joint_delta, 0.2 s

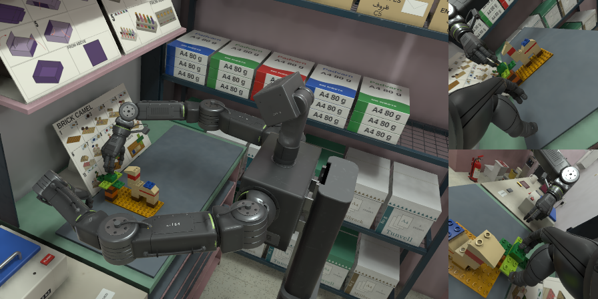R joints 88 14 -89 49 120 -69 -61, 621 -12 146, 0 0 -100, 1 100 0, 44, tips 13 11 104, 20 68 105, 5 67 105, -8 34 55, -18 33 48. L joints 81 38 -85 60 119 -74 -74, 601 199 104, 0 0 -100, -1 100 0, 44, tips 12 -11 104, 20 -67 105, 5 -67 105, -8 -34 55, -18 -32 49. Torso joints 741. Base. Camera -49 920 1024, 24 -80 -56, -92 -38 14

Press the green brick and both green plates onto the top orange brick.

R491500500499496506495501t500500500i500500500m500500500r500500501l500500501 L500500500500500500500501t500500500i500500500m500500500r500500500l500500500 B500500500
